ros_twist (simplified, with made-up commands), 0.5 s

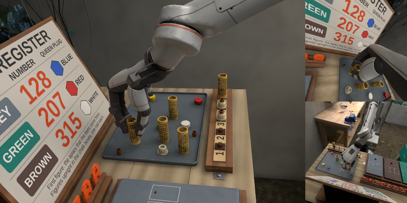R 732 -35 72, 3 -1 -100, 90 -44 3, 14, tips 21 50 176, 34 85 178, 8 85 177, -14 58 81, -31 59 73. Camera 479 542 498, 28 -82 -50, -96 -27 -9

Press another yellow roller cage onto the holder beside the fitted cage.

twist: {linear: {x: -0.098, y: -0.096, z: 0.129}, angular: {x: -0.01, y: -0.01, z: -0.11}}
gripper: {position: 0.000}
thumb: {thumb_x: 0.000, thumb_y: 0.000, thumb_z: 0.000}
index: {index_x: 0.000, index_y: 0.000, index_z: 0.000}
middle: {middle_x: 0.000, middle_y: 0.000, middle_z: 0.000}
ring: {ring_x: 0.000, ring_y: 0.003, ring_z: -0.001}
little: {little_x: 0.000, little_y: 0.000, little_z: 0.000}
